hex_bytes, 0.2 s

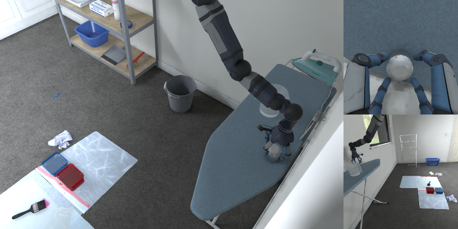R 466 1056 704, 0 100 0, 90 0 44, 78, tips 0 -47 147, 47 0 147, 0 47 147, -47 0 147. Base. Camera 1994, 0 76 65, 100 1 0

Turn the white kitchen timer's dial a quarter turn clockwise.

80180084E80080080089E80082F8007DB8008008007DB800824800800800800800
